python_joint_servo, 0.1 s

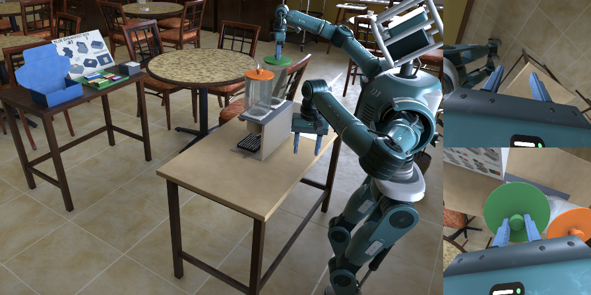R joints 122 53 -108 54 -79 107 -9, 509 -485 466, 0 0 -100, -16 99 0, 30. L joints 117 71 -94 127 -70 102 -30, 329 279 392, 0 0 -100, 100 4 0, 55. Torso joints 463. Base. Camera 362 1337 1009, 20 -84 -51, -97 -23 1
right.servo_j([2.130, 0.924, -1.888, 0.950, -1.381, 1.876, -0.162])
right.gripper.move(0.030)
left.servo_j([2.043, 1.237, -1.643, 2.209, -1.216, 1.781, -0.532])
left.gripper.move(0.055)
torso.move(0.463)
base.move(0.000, 0.000, 0.000)

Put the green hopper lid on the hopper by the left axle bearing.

right.servo_j([2.105, 0.903, -1.887, 0.928, -1.382, 1.857, -0.165])
right.gripper.move(0.000)
left.servo_j([2.045, 1.238, -1.642, 2.211, -1.215, 1.781, -0.530])
